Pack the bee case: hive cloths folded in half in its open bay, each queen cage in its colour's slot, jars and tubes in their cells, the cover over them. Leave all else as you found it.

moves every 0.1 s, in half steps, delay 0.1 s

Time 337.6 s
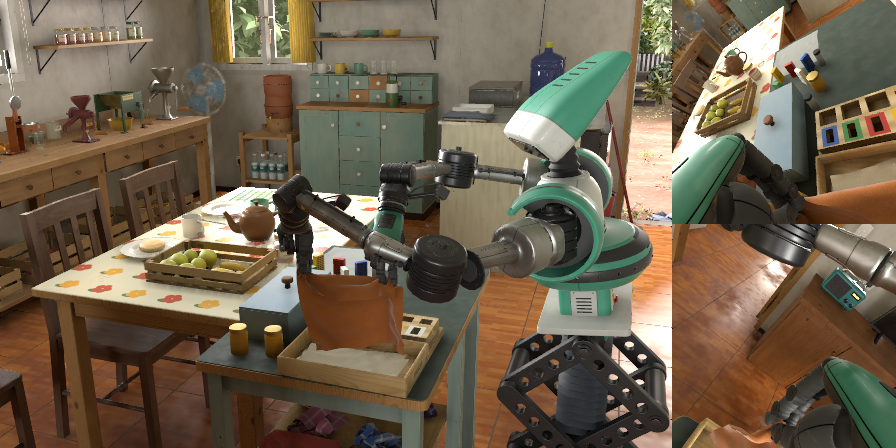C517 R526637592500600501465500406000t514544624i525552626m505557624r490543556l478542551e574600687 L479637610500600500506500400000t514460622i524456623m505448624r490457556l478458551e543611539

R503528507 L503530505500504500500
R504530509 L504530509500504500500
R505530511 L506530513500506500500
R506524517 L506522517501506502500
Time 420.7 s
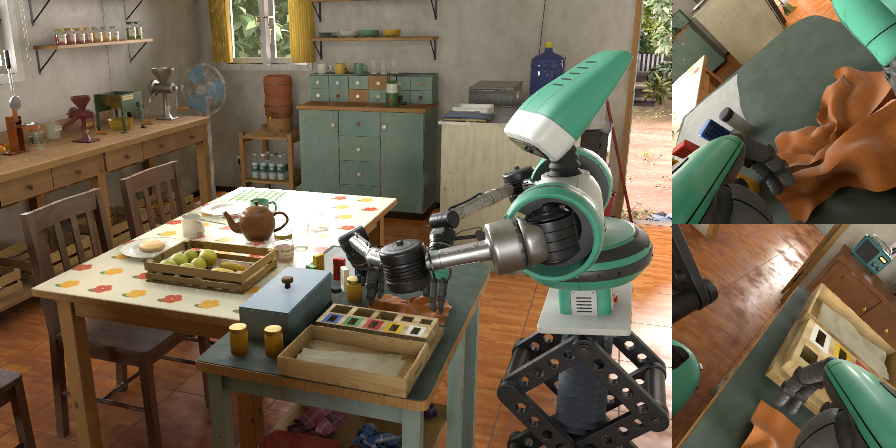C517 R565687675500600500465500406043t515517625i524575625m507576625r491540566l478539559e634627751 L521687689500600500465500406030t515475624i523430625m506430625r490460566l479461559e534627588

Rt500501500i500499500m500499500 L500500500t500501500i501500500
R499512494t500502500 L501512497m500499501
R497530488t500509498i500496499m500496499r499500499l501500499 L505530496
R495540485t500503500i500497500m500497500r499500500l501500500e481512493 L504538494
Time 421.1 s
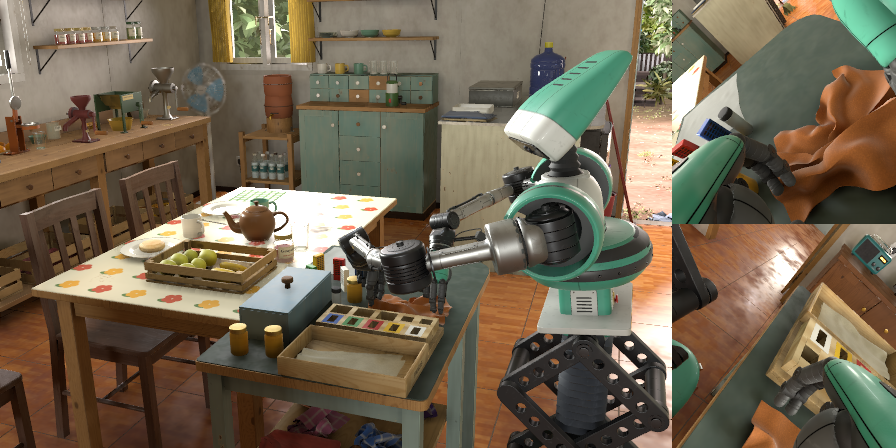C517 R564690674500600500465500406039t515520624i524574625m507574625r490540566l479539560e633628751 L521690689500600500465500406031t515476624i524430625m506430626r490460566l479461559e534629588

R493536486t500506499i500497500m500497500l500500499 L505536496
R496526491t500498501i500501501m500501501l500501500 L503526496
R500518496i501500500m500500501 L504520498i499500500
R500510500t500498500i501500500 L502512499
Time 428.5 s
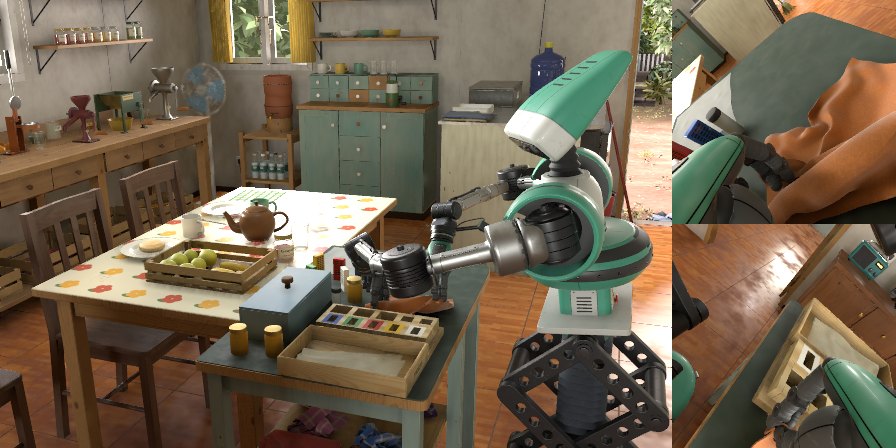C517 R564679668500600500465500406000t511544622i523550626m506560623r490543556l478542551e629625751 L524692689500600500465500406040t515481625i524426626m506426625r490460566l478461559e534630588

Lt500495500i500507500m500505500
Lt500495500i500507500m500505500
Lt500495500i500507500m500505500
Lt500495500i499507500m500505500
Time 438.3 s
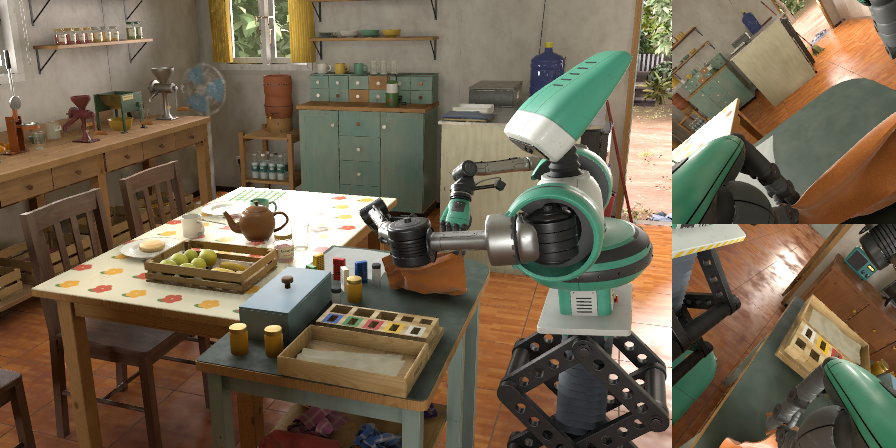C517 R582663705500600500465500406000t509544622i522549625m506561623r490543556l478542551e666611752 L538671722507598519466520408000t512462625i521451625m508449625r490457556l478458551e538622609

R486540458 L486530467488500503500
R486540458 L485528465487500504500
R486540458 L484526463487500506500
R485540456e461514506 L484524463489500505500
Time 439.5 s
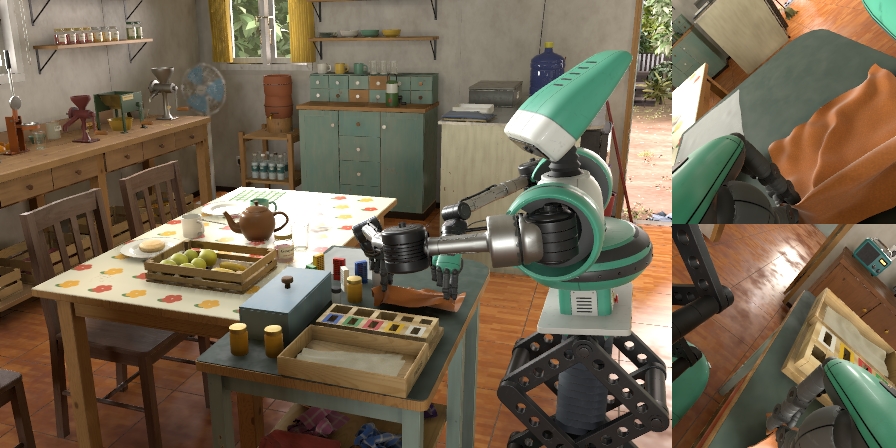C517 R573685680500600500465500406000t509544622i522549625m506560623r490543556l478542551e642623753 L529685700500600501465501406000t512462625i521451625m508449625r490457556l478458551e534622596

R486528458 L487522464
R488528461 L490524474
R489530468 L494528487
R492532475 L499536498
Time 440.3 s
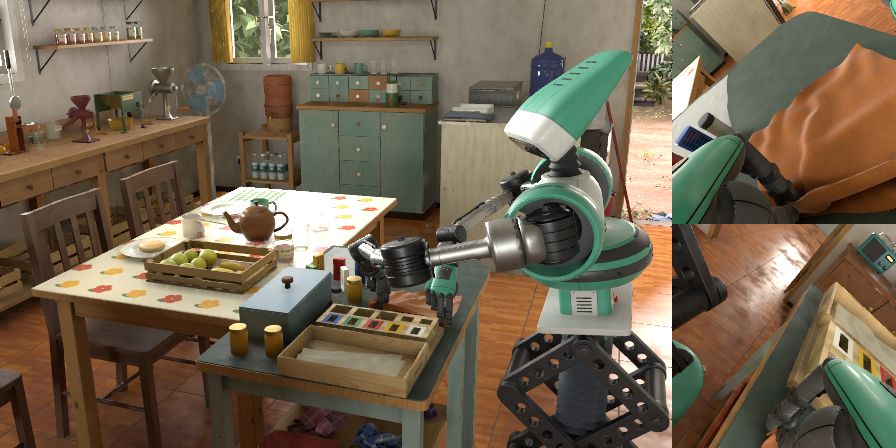C517 R568695669500600501465501406000t509544622i522549625m506560623r490543556l478542551e632630750 L527695694499600500465500406000t512462625i521450625m508449625r490457556l478458551e534626593

L500508500499500498500
L500508500
hold
Lt505473489m497511495
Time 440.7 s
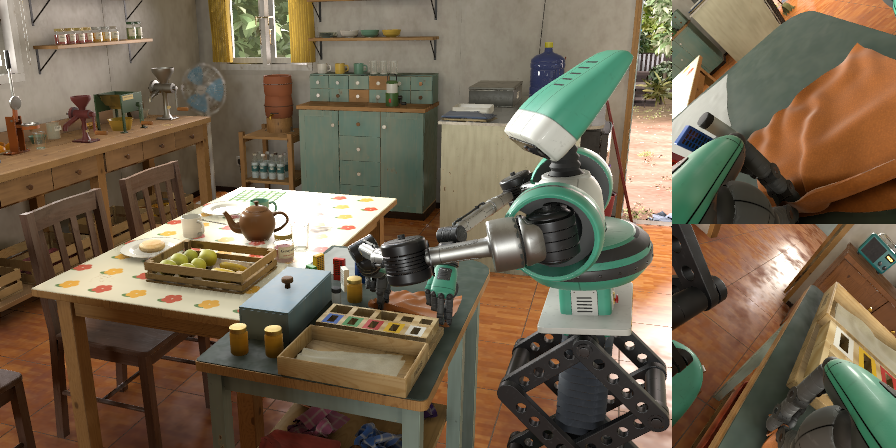C517 R568695669500600501465500406000t509544622i522549625m506560623r490543556l478542551e633630750 L527695694500600500465500406000t512462625i521450625m508449625r490457556l478458551e534626593

Rt507511496i499492497m500496500r500499502l500499501 Lt504479492i499510496m498507496r500501502l500500501
Rt506501500i501501500m500496501r500499504l501499503 Lt503492497i502500499m499499499r500502506l500501503
Rt506494502i501505500m501496502r500497507l501497506 Lt503501499i502493500m500494501r500501506l501503506
Rt506494502i500504499r500498508l501498507 Lt503502499i502492500m499494501r500502508l501502507
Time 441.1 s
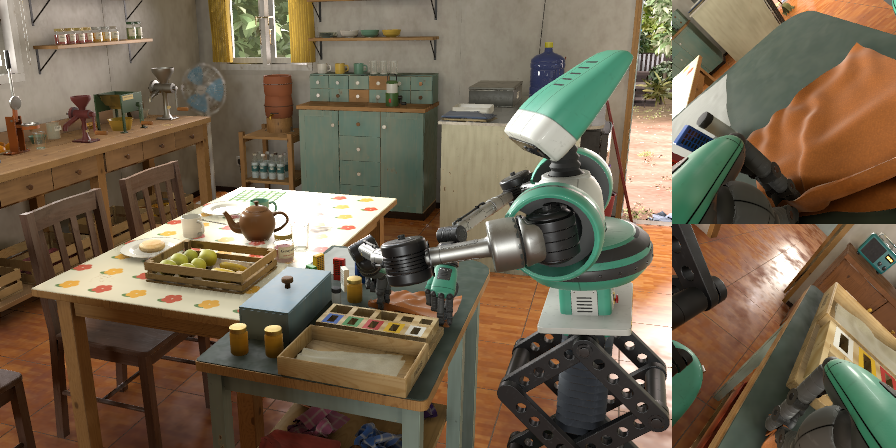C517 R568695669499600500465500406000t509542623i523548625m506558624r490541560l479540554e633630750 L527695694500600500465500406000t513462625i523448626m507447624r490459560l478460554e534627593

Rt507495502i501510500m501497501 Li501493499m499495501
Rt506497501i501510499r500500502 Lt501502500i500497500m500496501
Rt505498501i501509500m500498501r500500501l500500501 Lt500502500m500496501
Rt503497500i500504500m499500500 Lt500505500i500497501m500492502
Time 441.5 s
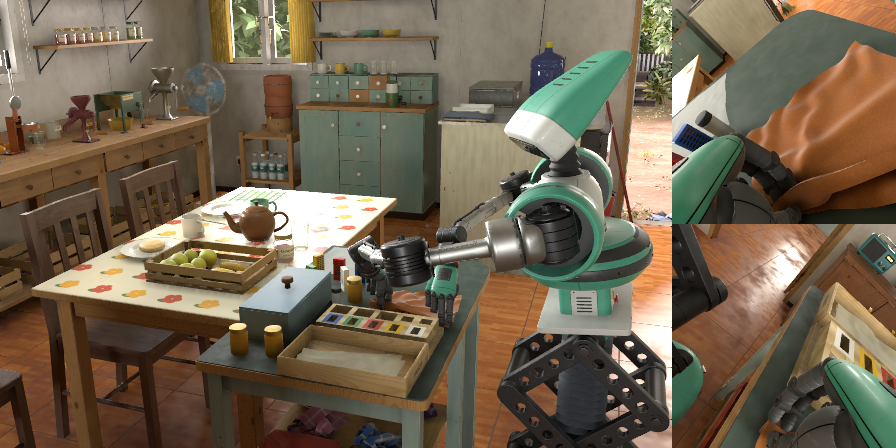C517 R569696669500600500465500406006t516536625i524559625m507556626r490540565l479539559e633630750 L527696694500600500465500406006t516464624i524442625m506444624r490460566l478461559e534627593

Rt502498500i500499500 Li500498500m500492502
Rt501498500m500502500 Lt500502500m500492502
Rt500499500
Rt499497500i500501501m500503500 Lt500502500i500496500m500491501
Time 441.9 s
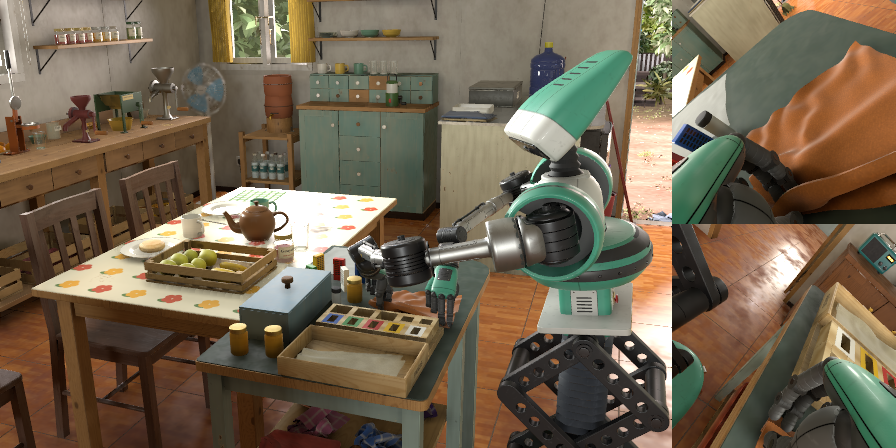C517 R569696669500600500465500406008t518535624i524558625m506557626r490540566l479539559e633630750 L527696694500600500465500406014t515468624i524440625m506438625r490460566l478461559e534627593

Rm500504500 Lt500503500m500491501
Rt498497500 Lm501492501
Lm501497500
Rt498497500i500503500m500502500 Lt500504500i500496500m501495500
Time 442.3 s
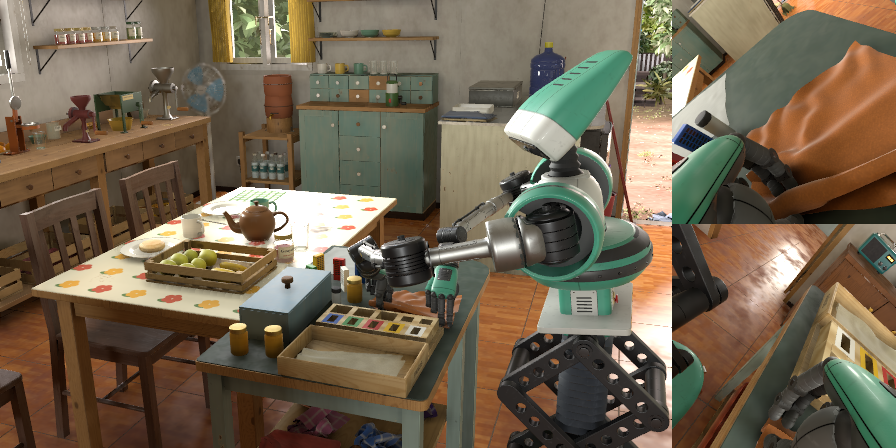C517 R569696669500600500465500406013t516532624i524559626m506560625r490540566l479539559e633630750 L527696694500600500465500406022t515470624i524436625m506431625r490460566l478461559e534627593

Rt499499500i500504500 Lt500505500i500496500
Li500496500
Ri500503500
Rt499498500i500504500m500503500 Lt500504500i500495500m499496501
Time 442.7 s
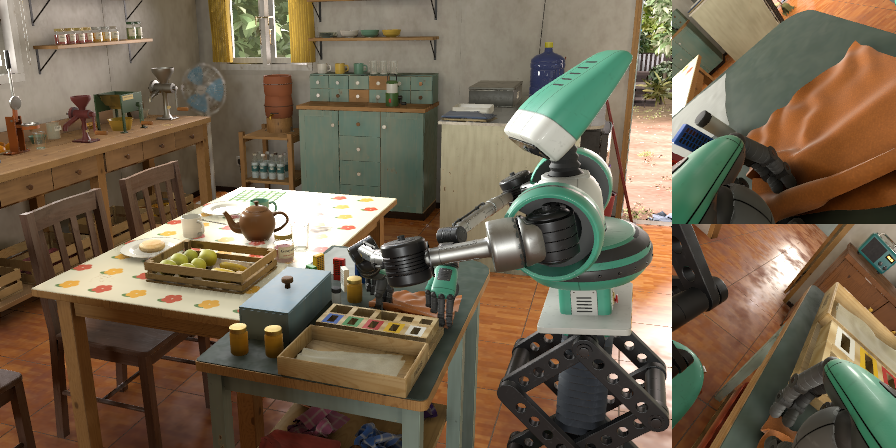C517 R569696669500600500465500406016t516531624i524562625m506562625r490540566l479539559e633630750 L527696694500600500465500406030t515475624i524432625m507428625r490460566l478461559e534627593

Ri500504500 Lt500504500m499495501
Ri500502500
Rt499498500i500499500
Rt499496500i500501500m500502500 Lt500503500i500497500m500495500
Lt500505500i500495500m500494500
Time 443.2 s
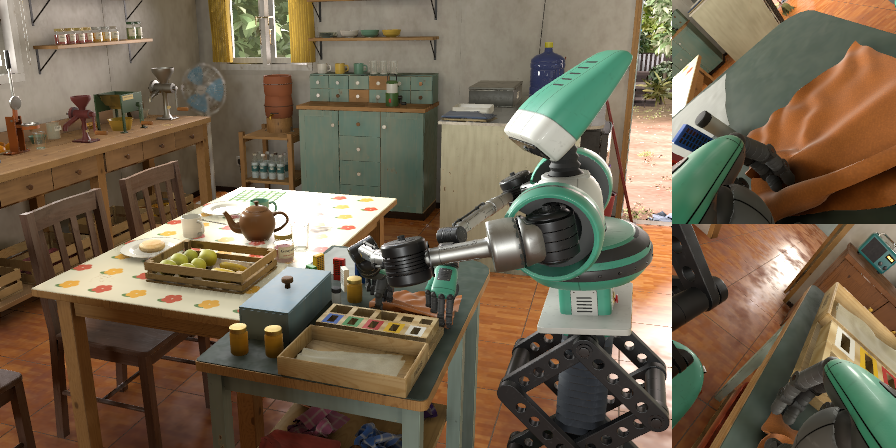C517 R569696669500600500465500406020t515529624i524565625m506564625r490540566l479539559e633630750 L527696694500600500465500406037t515479624i524428625m506425625r490460566l478461559e534627593

Rt500496500m500502500 Lt500504500i500496500m500494500
Rt500498500
Rt501498500i500503500m500503500 Lt500503500i500497500m500495500
Rt501499500 Lt500504500i500496500m500494500
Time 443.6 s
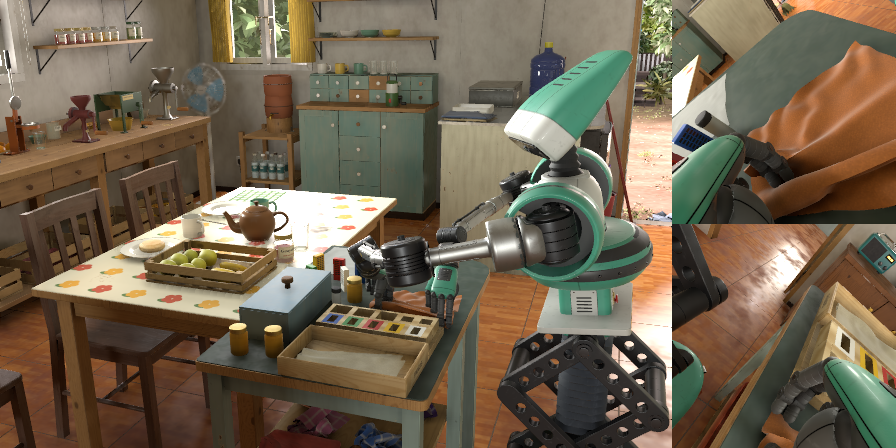C517 R569696669500600500465500406026t514525624i524566625m506566625r490540566l479539559e633630750 L527696694500600500465500406046t515483624i524424625m506420625r490460566l478461559e534627593

Rt501500500
hold
Rt500498500i500502500m500502500 Lt500503500i500497500m500497500
Lt500505500i500496500m500495500
Rm500502500 Li500496500
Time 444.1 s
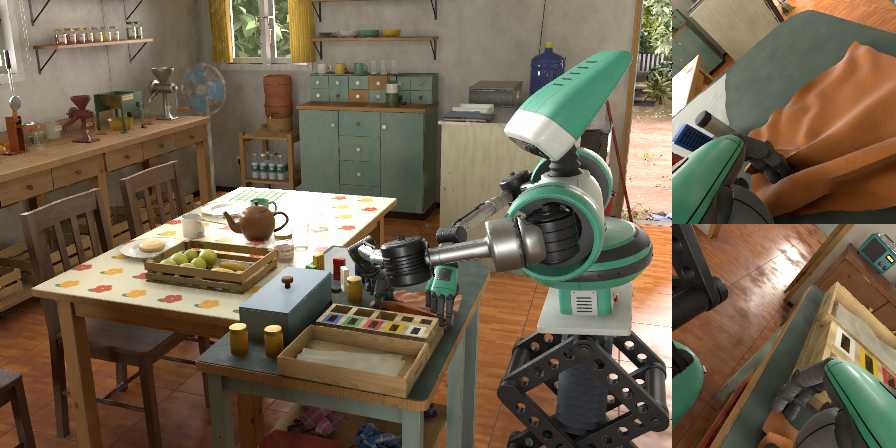C517 R569696669500600500465500406030t515524624i524569625m506569625r490540566l479539559e633630750 L527696694500600500465500406055t515487624i524419625m506415625r490460566l478461559e534627593

hold
Rt500498500i500503500m500503500 Lt500503500i500497500m500497500
Rm500502500 Lt500504500i500496500m500496500
hold
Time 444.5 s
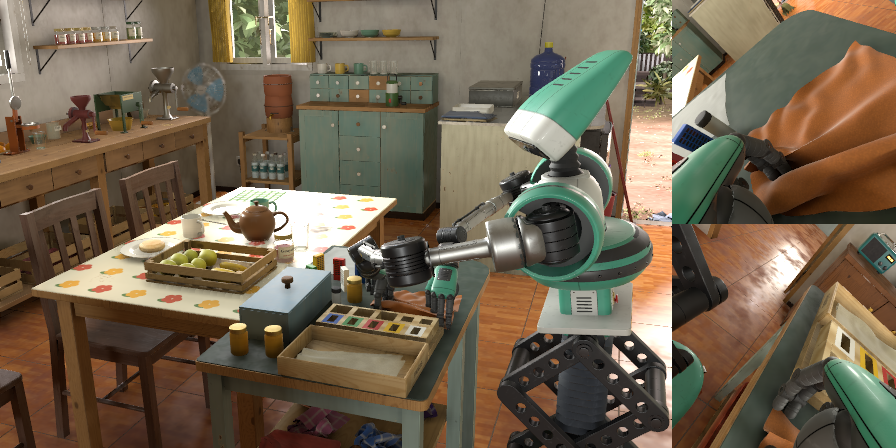C517 R569696669500600500465500406035t515522624i524572625m506572625r490540566l479539559e633630750 L527696694500600500465500406065t515492624i524414625m506411625r490460566l478461559e534627593

hold
Rt500497500i500502500m500502500 Lt501503500i500497500m500497500
Li500497500
hold
Lm500499501
Lt500501500
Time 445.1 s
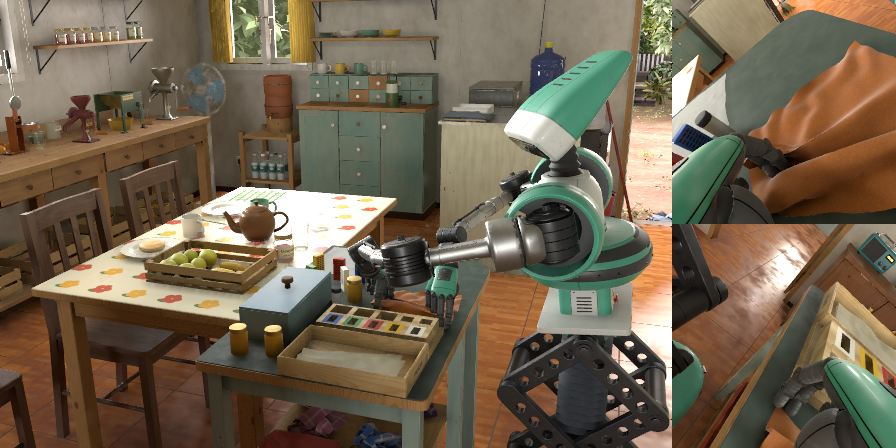C517 R569696669500600500465500406040t515519624i524574625m506574625r490540566l479539559e633630750 L527696694500600500465500406073t515497624i524410625m507408626r490460566l478461559e535627593

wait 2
Lm501500500
hold
Lm500501500
hold
R500494500i500501500m500501500 L500496500
R501466502 L500468500m500501500
R502436504t500497500i500503500m500503500 L500436500t500499500i500501500m500502500
R506422513t500496500i500503500m500503500 L502420504m500502500
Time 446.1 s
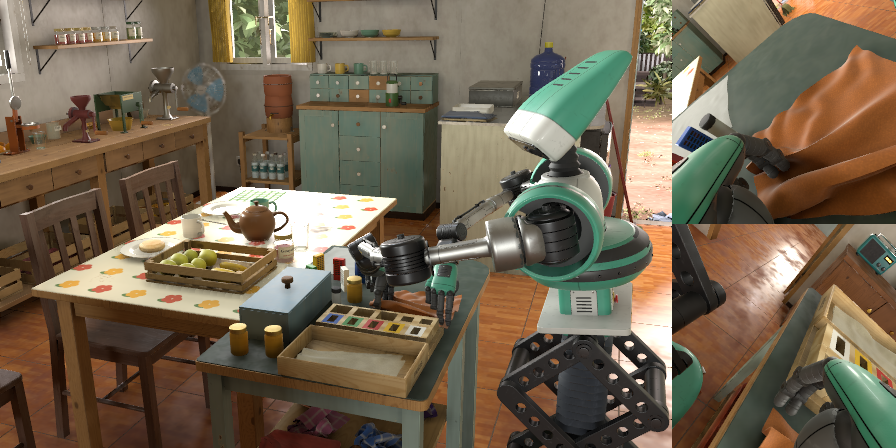C517 R569689669500600500465500406042t515519624i524575625m506575625r490540566l479539559e633628751 L527689694500600500465500406073t515497624i524410625m507409626r490460566l478461559e534624592

R511422523 L505422506t500497500i500502500m500502500e493458499
R516428543t501495500i500505500m500505500 L511428517t500495500i500502500e496458511
R523434562t501498500i500502500m500502500 L513434527t500490500i500505500m500504499r500499498l500500499
R528446575t500494500i500506500m500506500 L517444536t500498500i500501500m500501499r500499500l500500501
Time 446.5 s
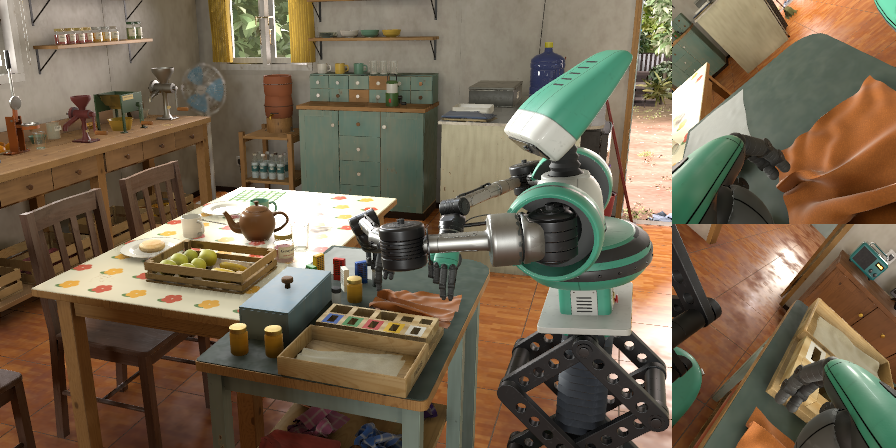C517 R572674677499600500465500406051t515514624i524580625m506580625r490540566l479539559e643620754 L528674697500600500465500406065t515492624i524413625m506411625r490460565l478461559e533616594

R530458576 L517456536i500501500m500502500r500500501
R520476550 L511476523
L504490509t500502500
hold
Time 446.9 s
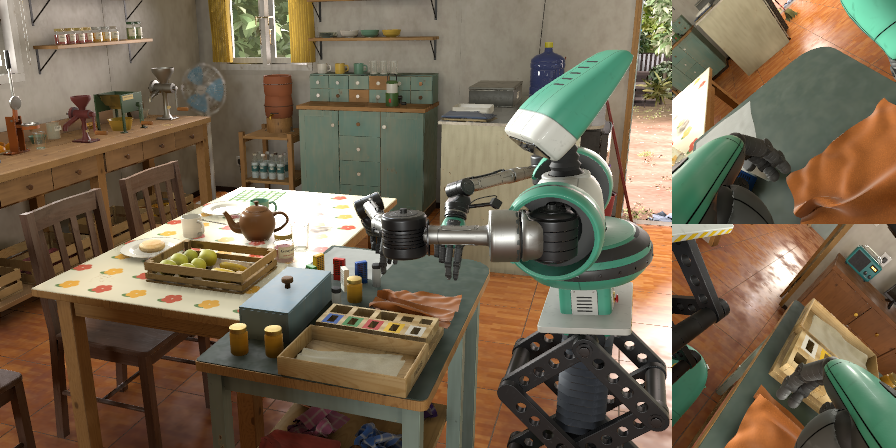C517 R576668688499600500465500406059t515510624i524584625m507584625r490540566l479539559e653616754 L531668702500600500465500406064t515492624i524414625m506413625r490460566l478461560e534614598

R499500498
hold
hold
R501500502
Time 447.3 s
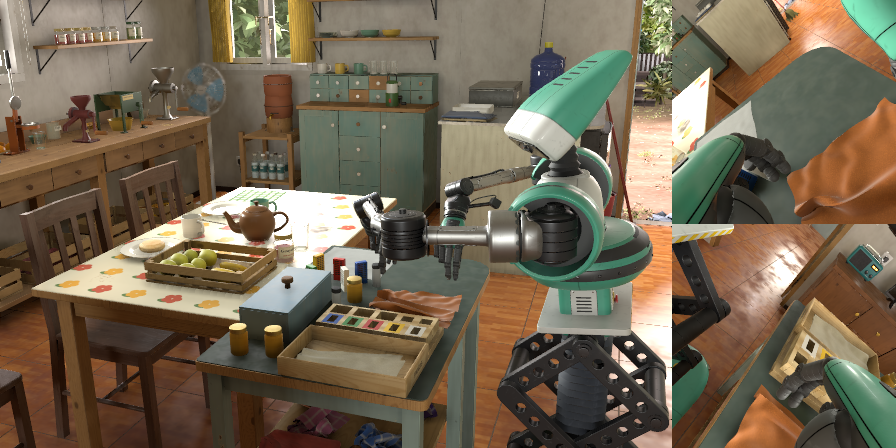C517 R576668688500600500465500406060t515509624i524584625m507584625r490540566l479539559e653616754 L531668702500600500465500406064t515493624i524414625m506413625r490460566l478461560e534614598

hold
hold
R502500499
hold
hold
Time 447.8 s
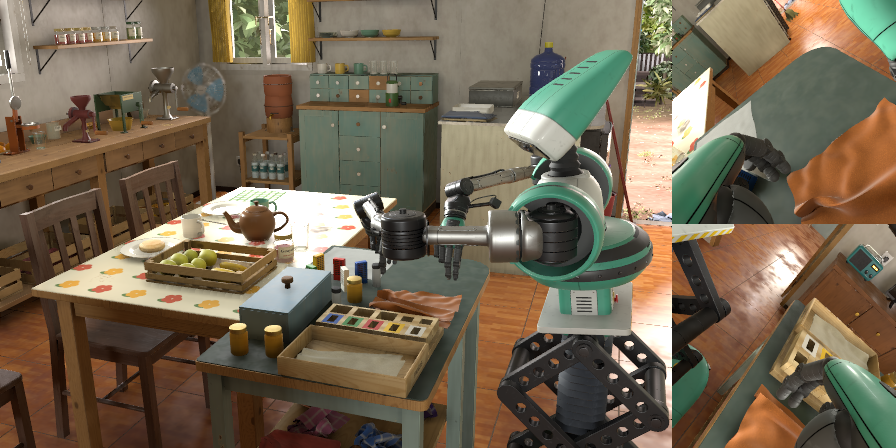C517 R576669688500600500465500406060t515509624i524584625m507584625r490540566l479539559e654616754 L531669702500600500465500406064t515493624i524414625m506413625r490460566l478461560e534614598

R503502510t501504500i500498500m500499500 L503502507t500497500i500501500m500501500
R502506519t501509500i500496500m500497500r500500499l500500499 L506506517502500499500t500491500i500505500m500504499r500500498l501500498
R503508525t500504500i500495500m500495500r500500501l500500501 L509510522504500498500t500495500m500505500r501500500l501500500
R503510525t500506500m500497500r500501500l501500500 L509510522504500500500t500495500i500505500m500505500
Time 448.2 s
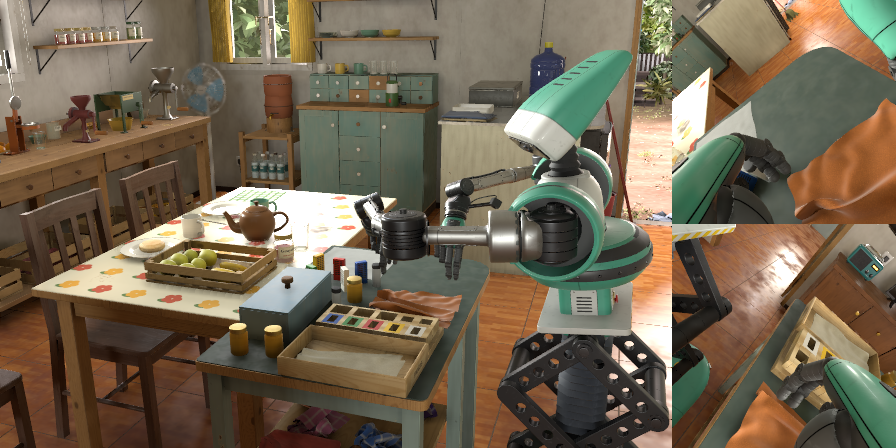C517 R576669690500600500465500406052t515515624i524582625m506583625r490540565l478539559e656615754 L532669705501600501465501406057t515488624i524416625m506415625r490460565l479461559e534615601

R503510525t500501500r500500501 L508510521504500500500t500497500i500505500m500505500r500500501
R504512522t500503500i500495500m500495500 L509512522504500498500t500496500i500505500m500505500
R504514522t500503500 L506514522505500497500t500496500i500505500m500505500
R504516522i500495500m500495500 L509514522t500497500i500505500m500505500
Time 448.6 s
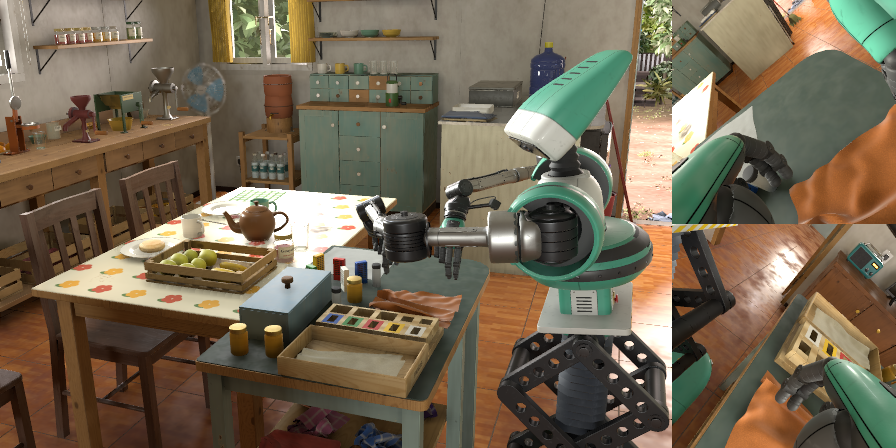C517 R577672695500600500465500406045t515517624i524577625m506578625r490540566l479539559e659615753 L533672709502600504465504406047t515484624i524422625m506422625r490460566l479461560e536618604

R502516523t500503500i500495500m500495500 L508516521504500500500t500497500i500505500m500505500
R504516522t500503500m500495500 L508516521506498499500t500494500i500505500m500505500
R503518521t500503500i500496500m500495500 L506518517505498497500t500496500i500505500m500505500
R502518519t500506500i500496500m500495500 L506518517505500497500t500494500i500505500m500505500e506510513
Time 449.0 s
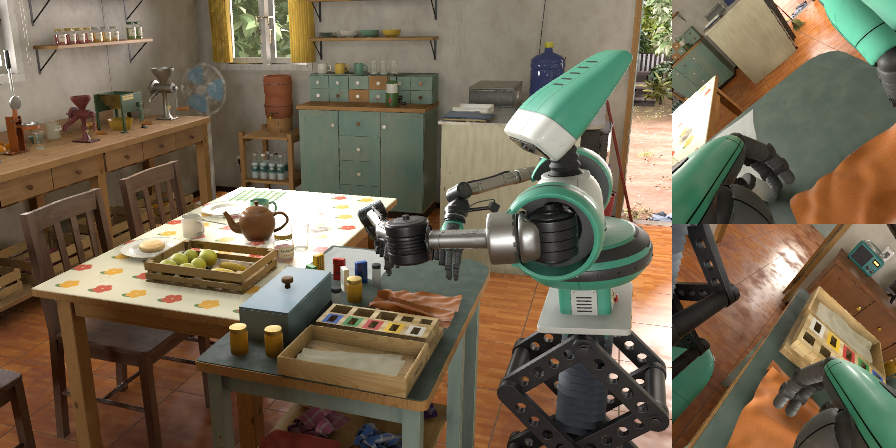C517 R578675700500600500465500406035t515521624i524571625m506572625r490540566l479539559e661614753 L535675714503600508465508407036t515479624i524428625m506428625r490460566l479461560e537621607

R502520517t500509500i500496500m500495500 L508520516505500497500i500505500m500505500
R502522519t500506500i500496500m500495500 L505520515506500499500t500494500i500505500m500505500
R502524517i500496500m500495500 L504524513506500499500i500505500m500505500
R502524517t500503500i500494500m500495500 L504526513508500498500t499494500i500505500m500505500
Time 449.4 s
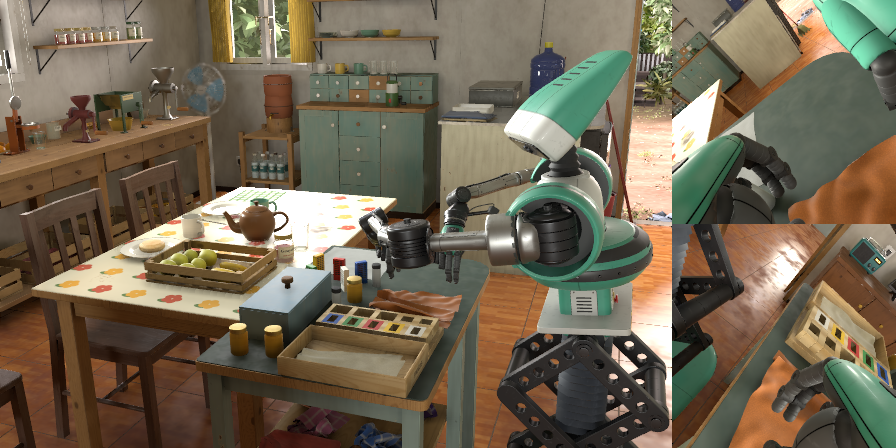C517 R578680704500600500465500406023t515529624i524567625m506566625r490540566l479539559e662615753 L536680717504599511465512407024t516473624i524434625m506434625r490460566l479461560e539624609

R501528515t500504500i500496500m500495500 L506530513507500497500i500505500m500505500
R502530514i500496500m500495500 L506530513507500497500t500496500i500505500m500505500
R501530511t499504500i500496500m500495500 L503530510507500497500t500496500i500505500m500505500
R500530509t499504500i500496500m500495500 L503530507508500498500t500496500i500505500m500505500
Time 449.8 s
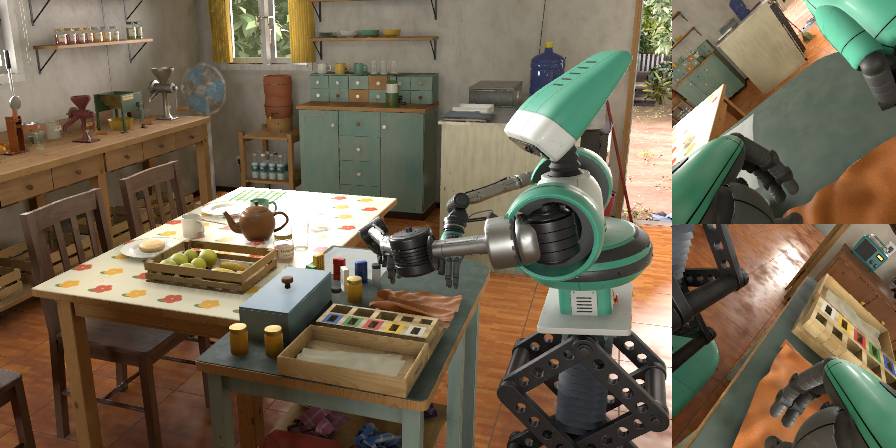C517 R579686707500600500465500406013t516532624i524561625m506560625r490540566l479539559e661616753 L537686720506599516465517408013t515468624i524440625m506440625r490460566l479461560e541630610

R501530506t500504500i500495500m500495500 L503530505506500499500t500496500i500505500m500505500
R502530504t500504500i500495500m500495500 L503528505t500495500i500505500m500505500
R501530502t500504500i500495500m500495500 L502530504502500499500t500495500i500506500m500505500
R501528502t500504500i500495500m500496500 L502528504t500495500m500504500
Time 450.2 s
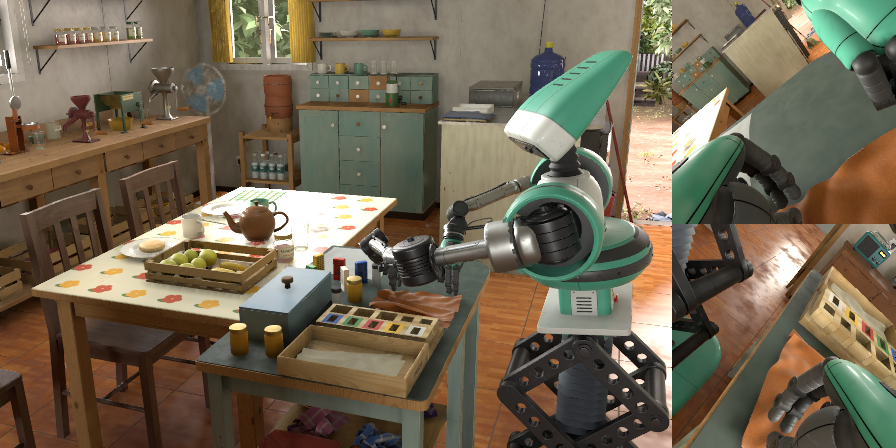C517 R579692708500600500465500406003t515537624i524556625m506553626r490540566l479539559e660618753 L538692721507598519465520408002t515463624i524446626m506446625r490460566l479461560e543634612

R502520504t500504500i500495500 L502522504t500495500
R503512505t500504500i500495500m500497500 L504512509t500495500i500505499m500505500
R511506514t500505500i500495499m500496500 L513506518t500494500m500505500
R518504527t500505500 L522508532t500493499
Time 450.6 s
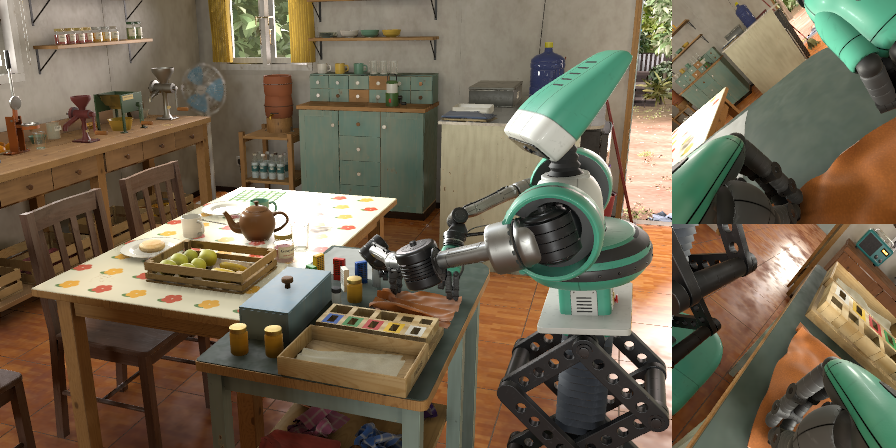C517 R579696709499600501465500406000t515540625i524551626m507550626r490540566l479539559e660618753 L538695722507598520466521408000t515461626i524451625m506450626r490460566l479461560e545636614

R522504536499500498500t500506500i499496499m500498499 L525510539t501491497i499503499m500503498l500500499e520496537
R522506536t500506498i498498499m499495497 L525510539t502481493i497506497m499507495r500500498l500500498
R519506535t501514494i497493497m499491495r500500498l500501499 L525510537t504473489i496509496m498511493r500500497l500500497
R518506533t502524490i496488495m498486493r500500497l500500497 L525508534t504472488i496510495m498512493r500500497
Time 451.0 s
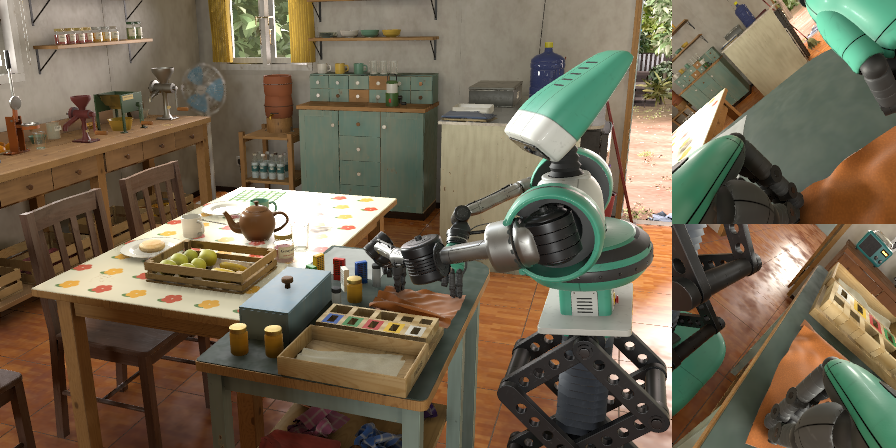C517 R583696714499600500465500406000t515543625i524549625m507551626r490540566l479539559e664616752 L542695729507598519466521408000t514459625i523454624m507452625r490460565l479461559e549635621

R518504533t503527489i496488494m498485492 L525508533t504473489r500500497l501500497
R519504531m497486493r500500497l500500497 L524508531r500500497
R517504532r500500497 L522506532i496509496r500500497l501499498
R517504530m498486493l501501498 L521506530r500500497l500500498
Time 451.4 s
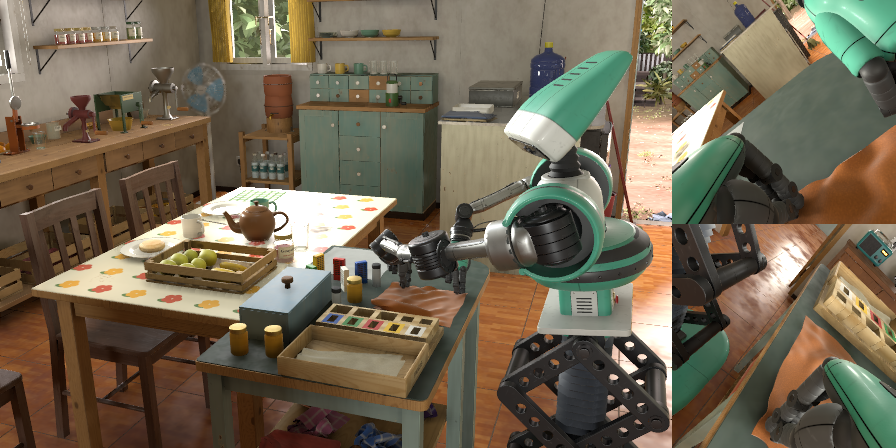C517 R586696720499600500465500406000t514543625i522547624m507549626r490540563l479539556e668614751 L546695735507598519466521408000t514457625i524454624m506452625r490460561l479461555e555635627

R517504530r500500497l501501498 L518506529r500500497l500500498
R515506526l500501498 L517506525l500500498
R510506520r500500497l500500498 L513506518r500499498l500499498
Rl500500498
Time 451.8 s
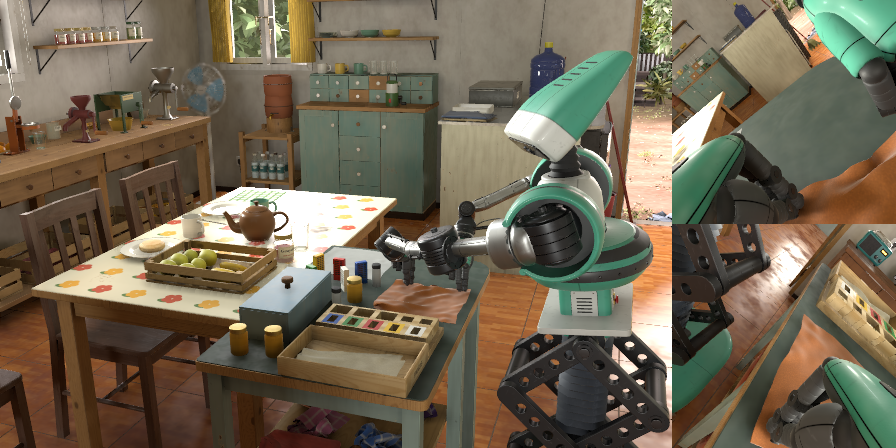C517 R589696725499600500465500406000t513543625i522547624m506549626r491540559l479540553e669613751 L549695740507598520466521408000t514457625i524454624m506452625r490460558l479460553e560634633

Rr499501498l500501498 Lr500499499l500499499
Lr500499499l500499499
hold
Rr500501499l500501499 Lr499499499l500499499
Lr499499499
Rr500502499 Lr499499499
Lr500498499
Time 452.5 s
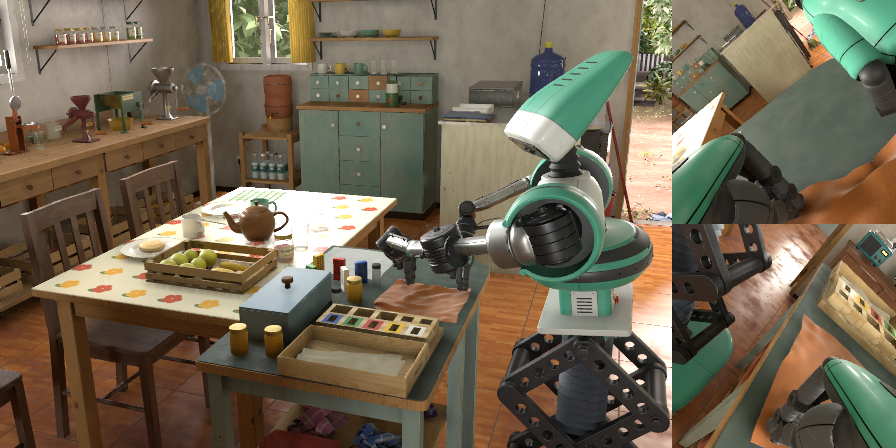C517 R589696725500600500465500406000t513543625i522547624m506549626r490543556l478542551e670612751 L550695740507598520466521408000t514457625i524455624m506452625r490457556l478458551e560634633

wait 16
R502492504 L503494501
R502480504 L502482499
R498472501 L497472499
R497470495t504526489 L497470495t503476490
